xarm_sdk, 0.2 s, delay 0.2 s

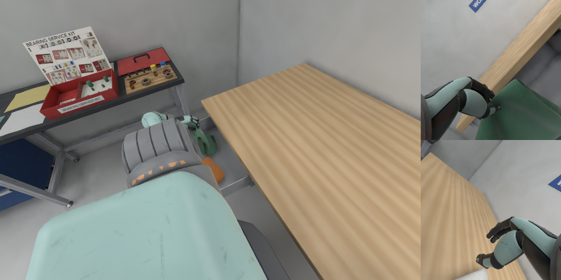R 454 -189 990, 18 18 -97, 68 69 25, 35, tips 13 15 104, 18 63 105, 4 63 105. L 174 607 809, 43 -2 -90, -90 4 -43, 5, tips 16 -36 104, 19 -53 105, 3 -53 105. Base. Head 66 49. Camera 87 72 1362, 17 60 -78, 91 -41 -12
right.set_servo_cartesian([454.0, -189.2, 990.5, 165.3, 0.1, 135.1])
right.set_gripper_position(373)
right.move_thumb(12.9, 15.2, 104.5)
right.move_index(17.7, 63.4, 105.3)
right.move_middle(3.8, 63.0, 105.5)
left.set_servo_cartesian([174.4, 607.3, 808.7, -154.4, -0.1, -92.5])
left.set_gripper_position(52)
left.move_thumb(15.9, -35.7, 103.9)
left.move_index(18.6, -53.3, 105.5)
left.move_middle(3.4, -53.2, 104.9)
base.move(0.0, 0.0, 0.0)
head.move(65.9, 48.7)

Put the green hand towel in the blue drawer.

right.set_servo_cartesian([454.2, -189.0, 990.5, 165.3, 0.1, 135.1])
right.set_gripper_position(371)
right.move_thumb(12.8, 15.4, 104.5)
right.move_index(17.7, 63.2, 105.3)
right.move_middle(3.9, 63.0, 105.2)
left.set_servo_cartesian([160.6, 608.5, 790.1, -153.9, -0.3, -92.5])
left.set_gripper_position(0)
left.move_thumb(15.4, -53.9, 95.4)
left.move_index(17.4, -38.9, 100.1)
left.move_middle(4.1, -47.0, 102.8)
base.move(0.1, 0.0, 0.0)
